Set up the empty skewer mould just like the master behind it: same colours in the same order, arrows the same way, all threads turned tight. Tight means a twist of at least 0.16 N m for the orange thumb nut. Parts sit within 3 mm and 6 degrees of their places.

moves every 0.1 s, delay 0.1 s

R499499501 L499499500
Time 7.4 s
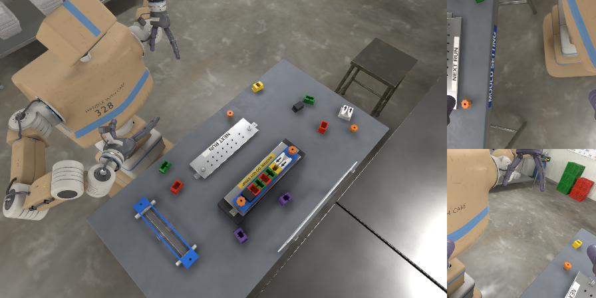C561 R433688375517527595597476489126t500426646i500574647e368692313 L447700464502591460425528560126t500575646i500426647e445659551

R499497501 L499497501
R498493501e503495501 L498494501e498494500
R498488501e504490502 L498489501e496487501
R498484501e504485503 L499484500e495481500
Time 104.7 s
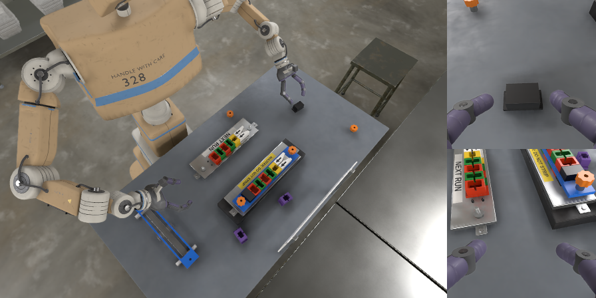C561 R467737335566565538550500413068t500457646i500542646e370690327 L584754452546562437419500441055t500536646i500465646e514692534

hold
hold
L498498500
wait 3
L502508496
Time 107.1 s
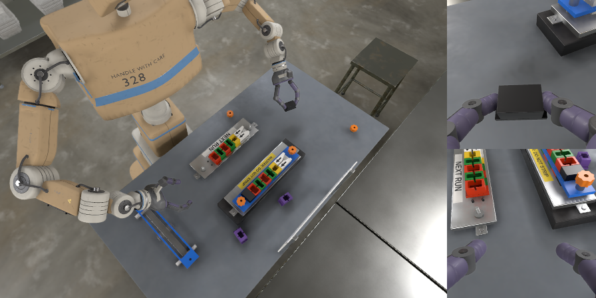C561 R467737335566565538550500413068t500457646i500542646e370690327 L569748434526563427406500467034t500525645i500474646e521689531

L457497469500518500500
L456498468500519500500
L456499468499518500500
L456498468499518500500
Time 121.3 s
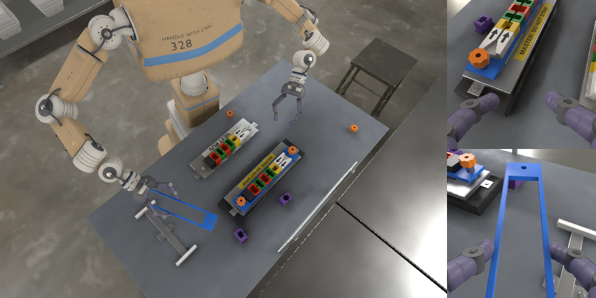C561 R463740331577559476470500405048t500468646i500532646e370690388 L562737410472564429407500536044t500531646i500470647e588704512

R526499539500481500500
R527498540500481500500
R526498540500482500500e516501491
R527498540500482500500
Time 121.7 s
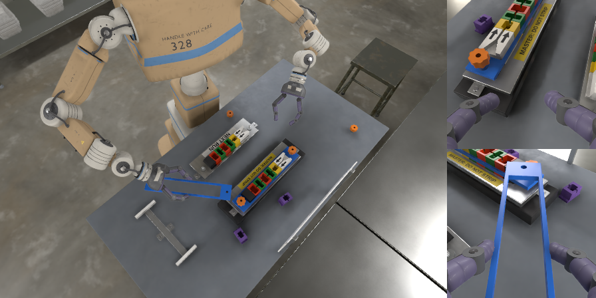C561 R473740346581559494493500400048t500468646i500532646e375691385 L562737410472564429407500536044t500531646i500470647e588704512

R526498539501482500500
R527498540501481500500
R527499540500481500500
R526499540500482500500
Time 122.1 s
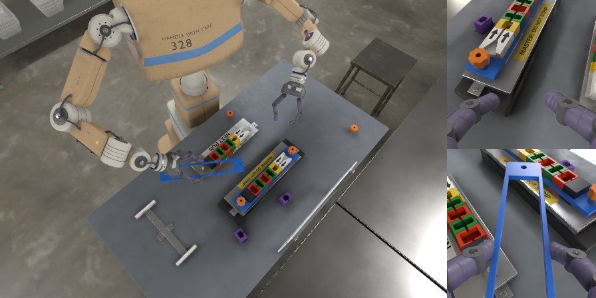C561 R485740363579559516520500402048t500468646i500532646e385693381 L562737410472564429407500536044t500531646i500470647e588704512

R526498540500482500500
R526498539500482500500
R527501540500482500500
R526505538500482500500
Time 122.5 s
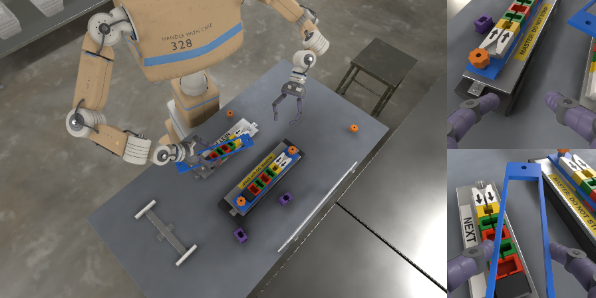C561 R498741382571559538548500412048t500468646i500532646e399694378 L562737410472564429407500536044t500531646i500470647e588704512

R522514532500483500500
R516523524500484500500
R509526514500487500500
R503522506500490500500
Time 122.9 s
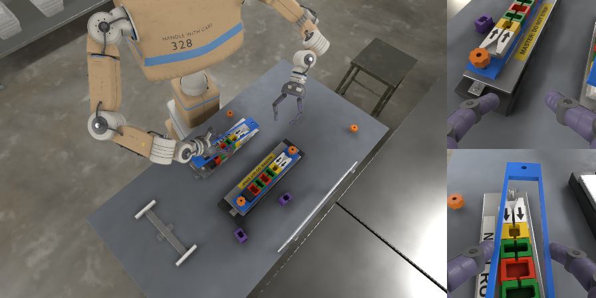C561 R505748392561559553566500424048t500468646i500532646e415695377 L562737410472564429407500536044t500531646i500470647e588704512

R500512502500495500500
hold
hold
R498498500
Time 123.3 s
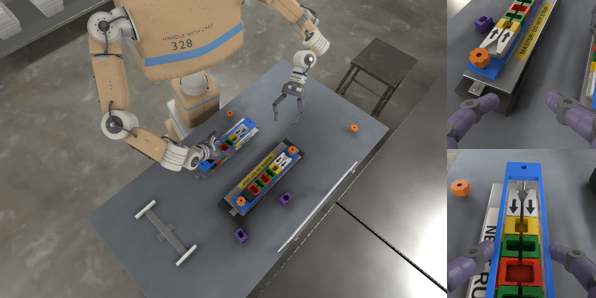C561 R506753393558559557570500429048t500468646i500532646e420694378 L562737410472564429407500536044t500531646i500470647e588704512

hold
hold
R498498500
hold
R498499500
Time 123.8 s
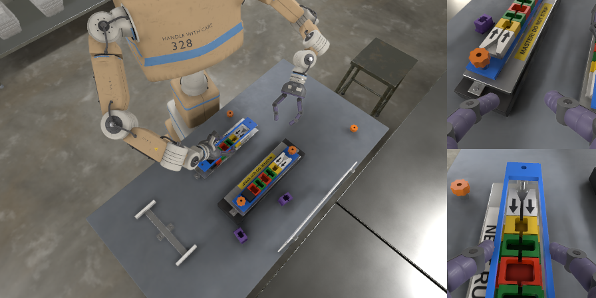C561 R505753393558559557570500429048t500468646i500532646e419694378 L563737410472564429407500536044t500531646i500470647e588704512

hold
hold
hold
R499499501
R499501502
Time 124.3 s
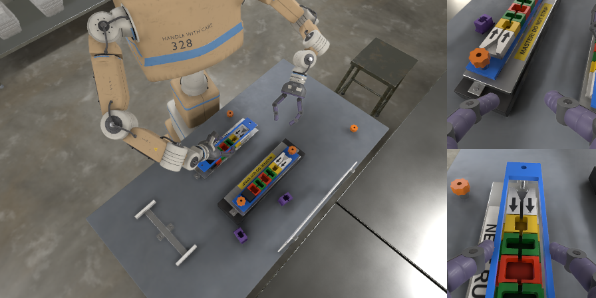C561 R505753392558559557570500429048t500468646i500532646e419694378 L562737410472564429407500536044t500531646i500470647e588704512

R499504502
R499505502
R499504502
R499504501
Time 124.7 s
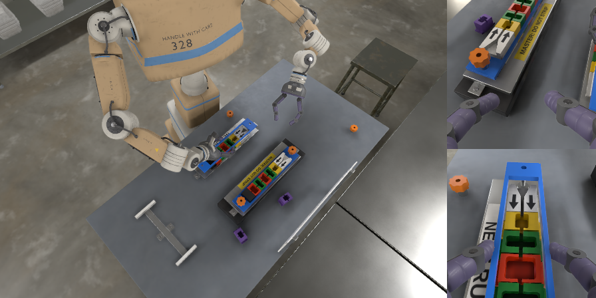C561 R505756393558559557570500429048t500468646i500532646e420695378 L562737410472564429407500536044t500531646i500470647e588704512

R499504501
R499504501499500500500
R498504501
R498504501
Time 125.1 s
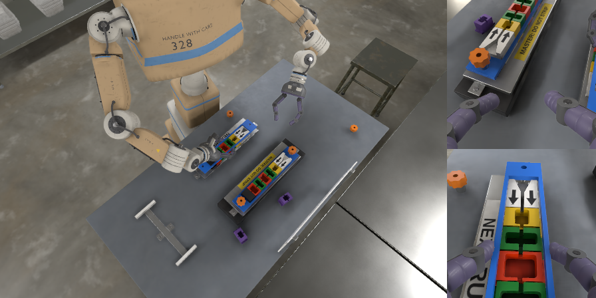C561 R506758393558559557570500429048t500468646i500532646e421695379 L562737410472564429407500536044t500531646i500470647e588704512

R499504501
R499505501
R499504501
R499504501
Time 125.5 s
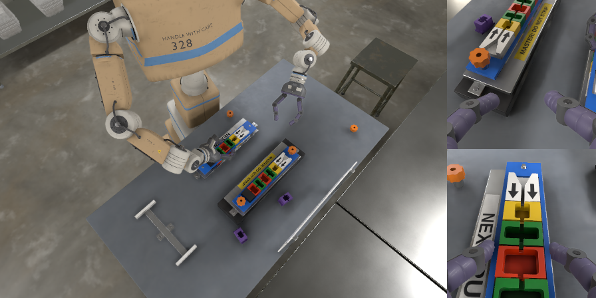C561 R506760393558559557570500429048t500468646i500532646e422696379 L562737410472564429407500536044t500531646i500470647e588704512

R498504501
R498503501
hold
hold
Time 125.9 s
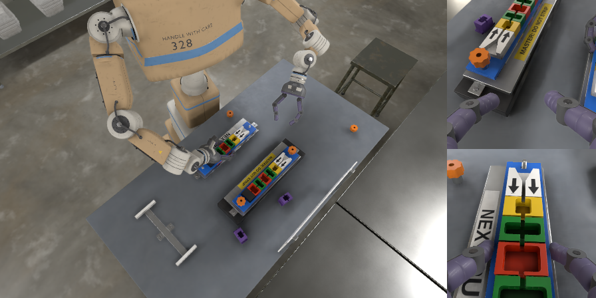C561 R505762393558559557570500429048t500468646i500532646e423696380 L562737410472564429407500536044t500531646i500470647e588704512

R499498501
hold
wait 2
R499499501t500529490i500458482
R499500500501500499500t500513497i500481495
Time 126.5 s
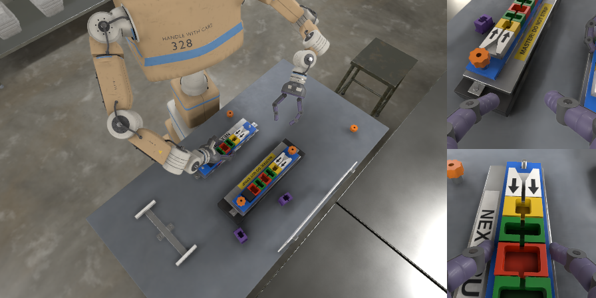C561 R506762393558559557570500429048t500468646i500532646e423696380 L562737410472564429407500536044t500531646i500470647e588704512

Rt500499500i500501500
R498500501499500500500t500497500i500503500
Rt500496500i500504500
R498497502500500500500t500492500i500507500
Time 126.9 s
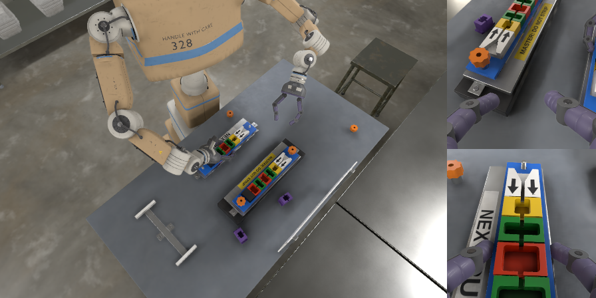C561 R506762393558559557570499429053t500466645i500535646e423696380 L563737410472564429407500536044t500531646i500470647e588704512

R499486507500499501500t500491500i500507500
R499474515499498501500t500495500i500504500
R499469528499496501500t500499500
R499472539499494501500
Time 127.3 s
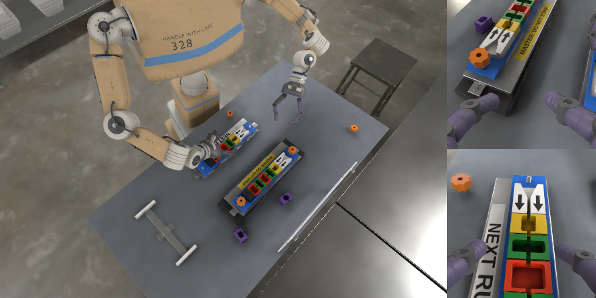C561 R506754399555560558572500431066t500458645i500541646e419697379 L562737410472564429407500536044t500531646i500470647e588704512

R500482547499493501500
R500492550499493501500t500506500i500494500
R500499549499494501500t500504500i500495500
R500503545499494501500t500515498i500479496
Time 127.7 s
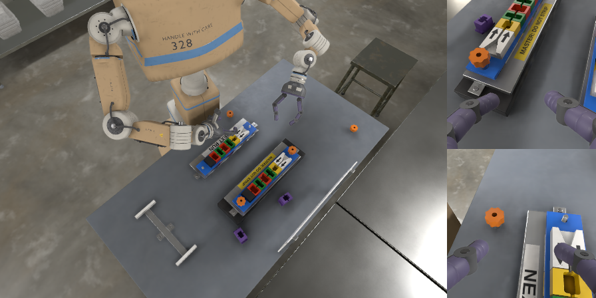C561 R506750419549562561578500438059t500462646i500538646e419701382 L563737410472564429407500536044t500531646i500470647e588704512

R500507535499495501500t500504500i500495500
R500508526t500504501i500496501
R499505514500498500500t500506500i500491500
Rt500518496i500475493
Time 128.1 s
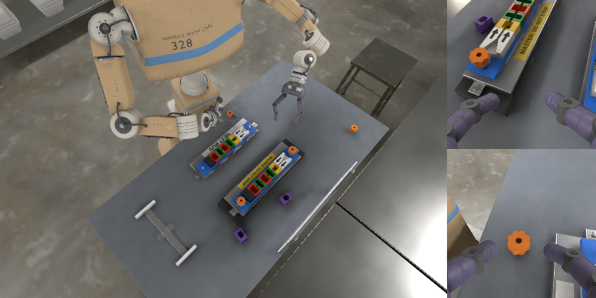C561 R507753430545563563581500442043t500469646i500529646e422704386 L563737410472564429407500536044t500531646i500470647e588704512

Rt500500501i500502500
Rt500494501
hold
hold
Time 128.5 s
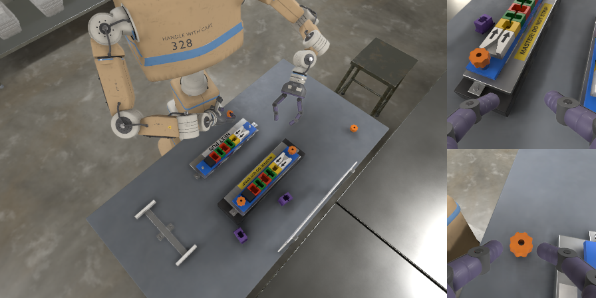C561 R507753430545563563582500442042t500470646i500529646e422704386 L563737410472564429407500536044t500531646i500470647e588704512

R501508505
R504517509t500501500i500500501
R505519510t500507499i500489498
R505515508t500504500i500496500
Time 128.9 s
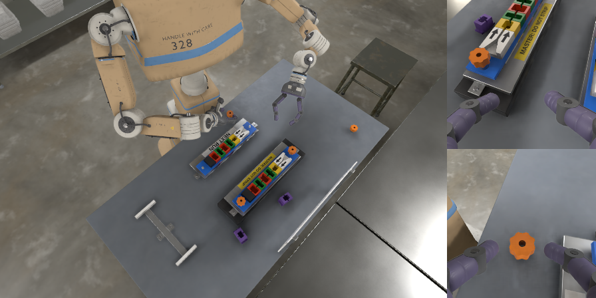C561 R509759433544563564582500442041t500471646i500528646e424707388 L563737410472564429407500536044t500531646i500470647e588704512

R502509505t500504500i500495500
R500505503t500503501i500497501
R499501501t500504501
Rt500504500i500496500
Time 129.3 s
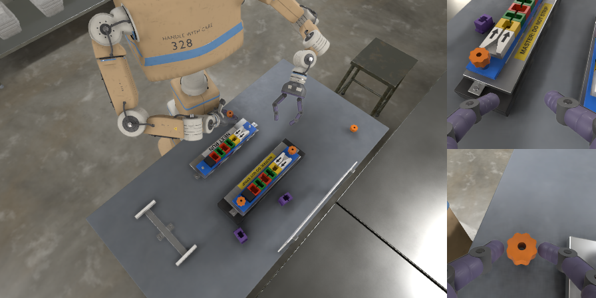C561 R510762434545563563582500442029t500477646i500522647e425708390 L563737410472564429407500536044t500531646i500470647e588704512

Rt500505500i500495500
Rt500505500i500495500
Rt500502499i500497499
R499499501500501499500t500514494i500479491
Rt500525488i500464480
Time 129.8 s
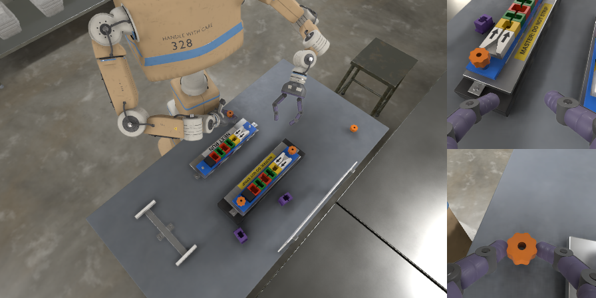C561 R510762434545563563581500442023t500480646i500520646e425708390 L563737410472564429407500536044t500531646i500470647e588704512

R498499500t500531483i500456472
R498496499i500457473
R496484495500502500500t500531484
R493471489500505500500t500530484e487491488
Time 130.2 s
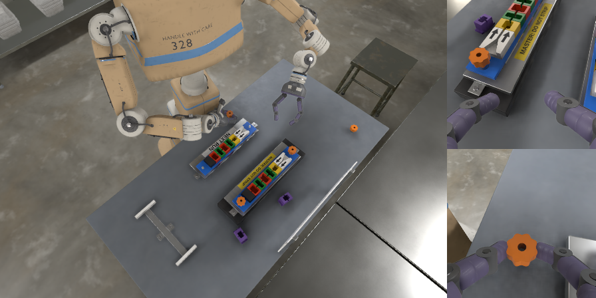C561 R509758433547563562580500440021t500481645i500519645e423708389 L563737410472564429407500536044t500531646i500470647e588704512

R488467478500510500500e475490485
R484469468500514500500
R480479460500516500500
R478488455500516500500
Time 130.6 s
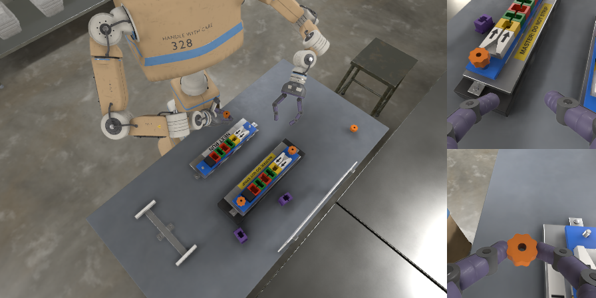C561 R503748420557564552568500427021t500481645i500519645e410704384 L562737410472564429407500536044t500531646i500470647e588704512

R478495453501515500500
R478498453501515499500
R477499452500516499500
R477499453499516500500
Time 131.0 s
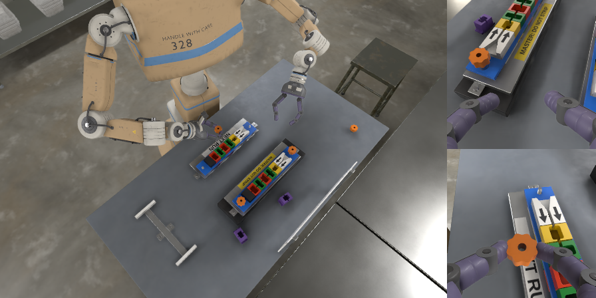C561 R494747400567563539550500413021t500481645i500519645e394701384 L562737410472564429407500536044t500531646i500470647e588704512

R478499453500516500500
R479500454500516500500
R480502457500515500500
R481504461500514500500
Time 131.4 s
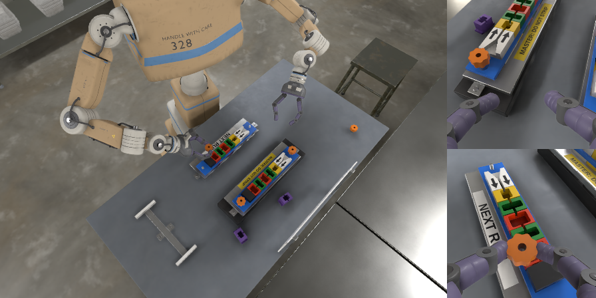C561 R484747377575563520526500403021t500481645i500519645e383697385 L562737410472564429407500536044t500531646i500470647e588704512

R485507469499511500500
R490508479499508500500
R495505489
R498501497500502500500
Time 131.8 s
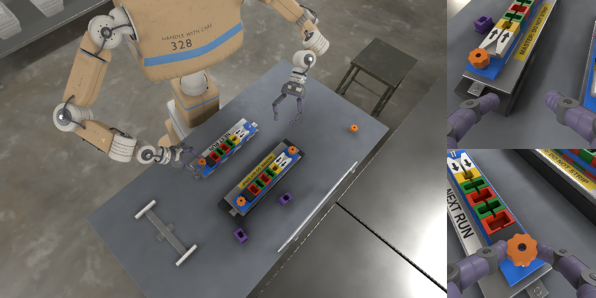C561 R481750369576563513517500401021t500481645i500519645e380697387 L562737410472564429407500536044t500531646i500470647e588704512

hold
hold
R499499501
hold
R500500501
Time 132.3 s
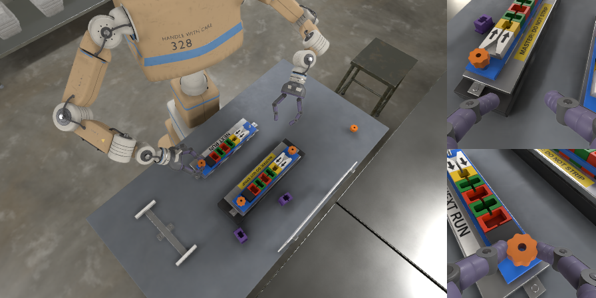C561 R480750369576563513516500401021t500481645i500519645e379697387 L562737410472564429407500536044t500531646i500470647e588704512

R501502502
R501504502499500501500
R500504502
R500503501500500500500
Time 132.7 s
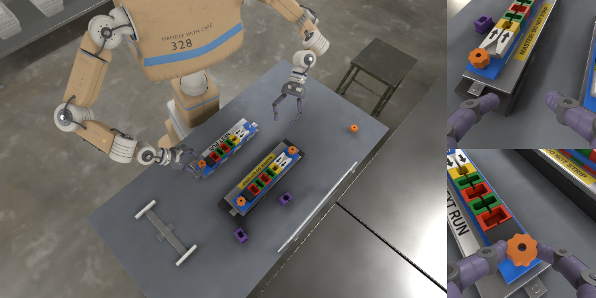C561 R481752369576564512516499401021t500481645i500519645e380698387 L562737410472564429407500536044t500531646i500470647e588704512

R500504501
R500505501
R500505501
R499503501
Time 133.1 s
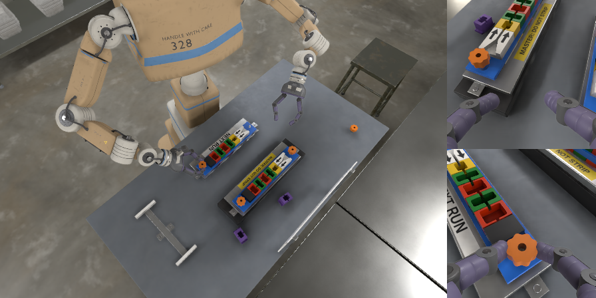C561 R481755370576564513516500401021t500481645i500519645e381699387 L562737410472564429407500536044t500531646i500470647e588704512

hold
hold
Rt500523490i500465482 L516500504499496500500
Rt500508497i500487496 L533501507499492500500
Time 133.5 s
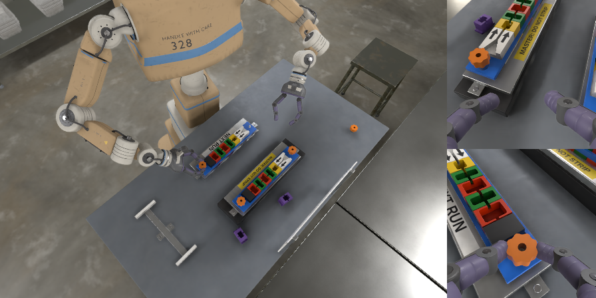C561 R481755369576563513516500401021t500481645i500519645e381699388 L565737410474564428406500534044t500531646i500470647e588703513

Rt500499500i500501500 L544502509499489500500
Rt500497500i500503500 L550502510499487500500
Rt500495500i500505500 L553503510498486500500
R499498501t500498500i500502500 L554503510498486500500
